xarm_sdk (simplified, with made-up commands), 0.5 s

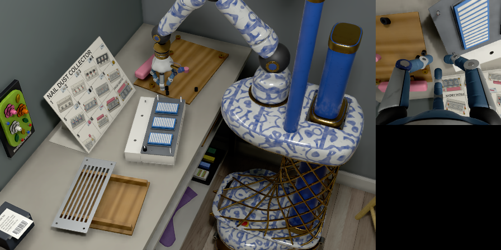R 500 18 114, 1 0 -100, 65 76 1, 27, tips 0 -21 147, 19 11 146, -19 10 146. Base. Camera -214 1438 1462, 28 -65 -71, -92 -38 -1
arm.set_servo_cartesian([499.7, 17.7, 113.8, 179.4, 0.5, 139.2])
arm.set_gripper_position(160)
arm.move_thumb(0.0, -21.5, 146.8)
arm.move_index(18.5, 10.7, 146.2)
arm.move_middle(-18.6, 10.3, 146.1)
base.move(0.0, 0.0, 0.0)

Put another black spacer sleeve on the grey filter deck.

arm.set_servo_cartesian([511.0, -35.8, 58.8, 179.8, 1.1, 140.2])
arm.set_gripper_position(162)
arm.move_thumb(0.0, -21.1, 146.7)
arm.move_index(18.7, 10.9, 146.3)
arm.move_middle(-18.8, 10.5, 146.2)
base.move(0.0, 0.1, 0.0)
